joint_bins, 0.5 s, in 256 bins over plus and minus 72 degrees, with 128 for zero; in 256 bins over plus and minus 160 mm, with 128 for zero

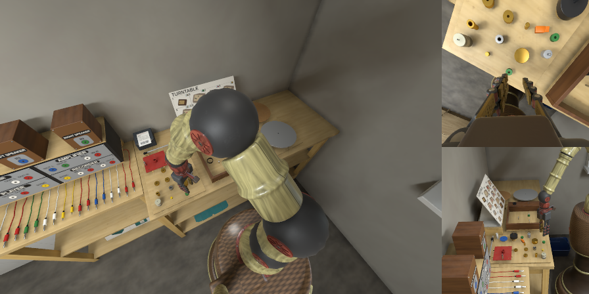R joints -25 4 36 111 -1 30 -11, 423 182 97, 0 -1 -100, 59 -81 1, 36. Torso joints 277. Base. Camera 43 164 899, 54 -24 -80, -41 -91 0

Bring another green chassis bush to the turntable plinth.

123 134 132 125 127 121 133 69 128 128 128 128
